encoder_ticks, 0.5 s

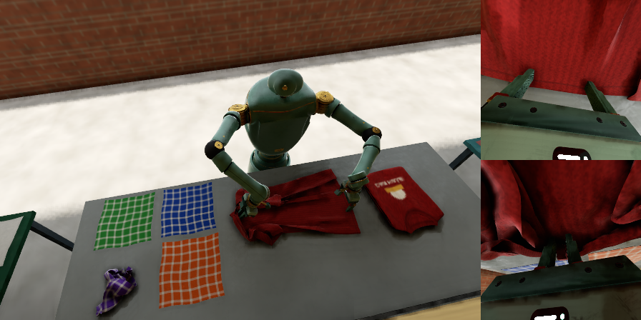R joints 117 34 -129 92 -126 98 -63, 553 -317 821, 1 -47 -88, 100 1 0, 20. L joints 91 40 -86 84 114 -104 -18, 580 240 814, 0 0 -100, -100 9 0, 100. Torso joints 222. Base. Camera 1089 -370 1955, -62 8 -78, 18 98 -4
3381,2432,583,3094,619,3166,1327,20,3088,2503,1073,3009,3341,870,1841,100,222,0,0,2048

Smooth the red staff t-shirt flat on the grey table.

3384,2501,582,3102,599,3148,1285,20,3087,2503,1072,3007,3338,871,1839,100,222,0,0,2048
